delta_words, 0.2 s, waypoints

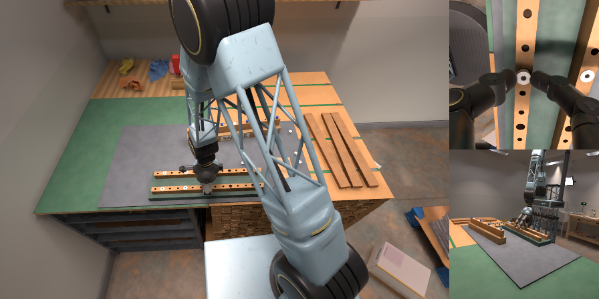R -72 849 452, 0 100 0, -5 0 100, 14, tips 0 -20 175, 30 111 168, 0 17 178, -30 110 168. Camera 939, 0 80 60, 100 0 0

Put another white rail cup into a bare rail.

R down 2 tipaway 0 close 14t500502500i500501500m500496498r500500500
